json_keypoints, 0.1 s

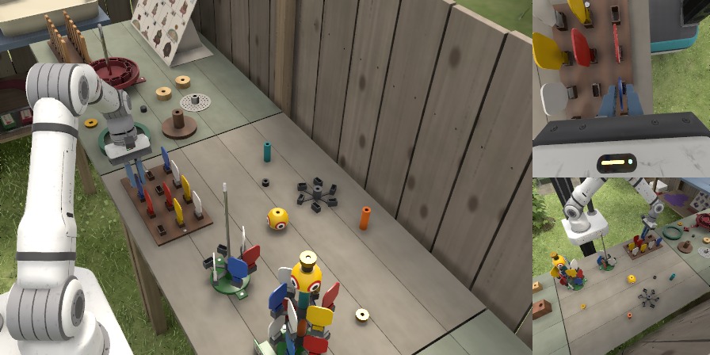R 380 419 928, -1 -34 -94, -100 3 0, 15. Base. Camera 98 -665 1939, 40 61 -68, 84 -54 1
{"arm": {"points": [381.1, 460.0, 1040.5, 397.2, 418.6, 927.6, 362.0, 419.7, 927.7]}, "base": [0.0, 0.0, 0.000]}

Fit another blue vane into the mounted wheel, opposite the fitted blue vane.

{"arm": {"points": [381.2, 460.0, 1040.2, 389.8, 418.9, 927.4, 369.6, 419.5, 927.4]}}
